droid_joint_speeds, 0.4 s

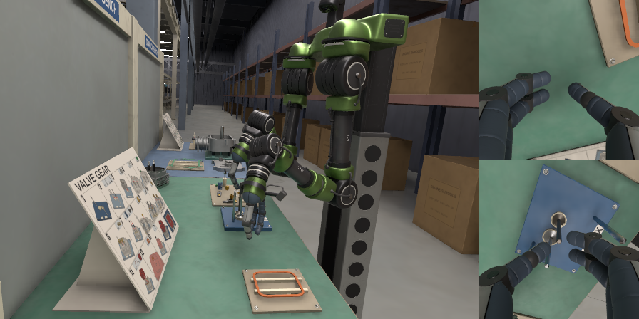R joints -54 6 126 -16 -95 -162, 352 102 130, 0 -1 -100, -87 -49 1, 19, tips 0 -18 145, 12 17 146, -12 18 146. L joints 22 -13 136 -23 -90 -149, 358 381 79, 0 0 -100, 50 87 0, 20, tips 0 19 145, 12 -18 146, -12 -18 147. Torso joints 598. Base. Camera 517 1180 437, -14 -97 -19, -99 13 6

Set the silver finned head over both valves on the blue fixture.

[0.13, 0.02, 0.05, -0.15, -0.08, 0.11, 0.42, 0.000, -0.075, 0.000, 0.000, 0.074, 0.000, 0.000, 0.074, 0.000, 0.00, 0.00, 0.00, 0.00, 0.00, 0.00, 0.84, 0.000, 0.000, 0.000, 0.000, 0.000, 0.000, 0.000, 0.000, 0.000, 0.000, 0.000, 0.000, 0.000]
